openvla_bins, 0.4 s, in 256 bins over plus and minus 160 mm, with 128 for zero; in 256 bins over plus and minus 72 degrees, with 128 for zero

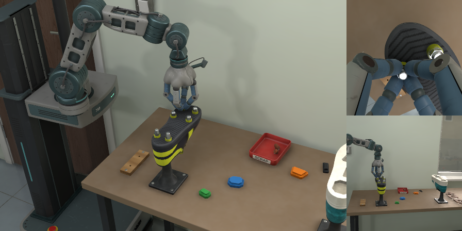R 29 -37 1737, 6 83 55, -29 55 -79, 9, tips 0 -17 157, 15 0 157, 0 11 156, -14 0 156. Base. Camera 1157, -5 -83 -56

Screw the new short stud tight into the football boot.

128 128 128 128 128 128 13 128 106 141 158 128 150 128 158 151 98 128 150 128 128 128
